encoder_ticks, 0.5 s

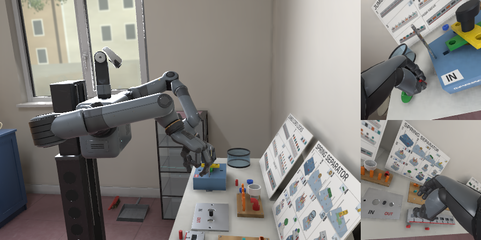R joints 131 127 -122 120 -107 71 -134, 461 -412 213, 0 -1 -100, 89 -46 0, 34, tips 17 21 123, 26 72 125, 6 72 125, -13 40 66. L joints 103 59 -112 116 -125 55 -81, 509 104 28, 0 0 -100, -100 -8 0, 2, tips 17 -37 123, 24 -56 124, 6 -56 124, -13 -40 61. Torso joints 580. Base. Camera 479 -1294 573, -7 97 -22, 100 6 -5
3534,3489,662,3414,831,2859,527,34,17,21,123,26,72,125,6,72,125,-13,40,66,3217,2718,774,3363,620,2677,1129,2,17,-37,123,24,-56,124,6,-56,124,-13,-40,61,580,0,0,2048

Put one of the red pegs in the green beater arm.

3534,3490,663,3414,831,2859,526,35,17,21,123,26,72,124,6,72,125,-13,40,66,3283,2771,800,3389,712,2699,1054,0,18,-50,119,23,-49,122,6,-49,121,-13,-41,57,580,0,0,2048
